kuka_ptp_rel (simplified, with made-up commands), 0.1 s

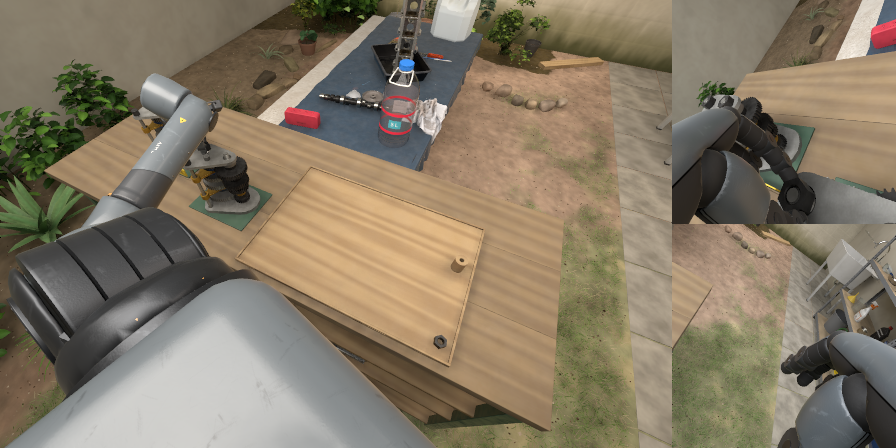R joints 5 136 -28 134 70 -17 63, 487 -381 331, 0 0 -100, 100 0 0, 96, tips 17 -13 122, 29 106 123, 6 107 125, -18 107 121. L joints -20 48 34 92 26 -71 44, 322 756 208, -1 0 -100, -38 -93 0, 11, tips 17 -26 123, 25 -64 124, 6 -44 71, -13 -40 63. Torso joints 815. Base. Head 43 54. Camera 104 49 720, 43 40 -81, 68 -73 0

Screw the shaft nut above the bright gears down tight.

R: PTP_REL {A1 -0.19, A2 -0.08, A3 0.14, A4 -0.15, A5 0.16, A6 0.02, A7 -0.18}
L: PTP_REL {A1 -1.55, A2 1.98, A3 1.61, A4 -1.91, A5 10.70, A6 3.17, A7 -14.53}
L: GRIP(0.0)
L: SET_thumb({thumb_x -0.6, thumb_y -1.7, thumb_z -0.6})
L: SET_index({index_x -0.5, index_y 1.8, index_z -0.9})
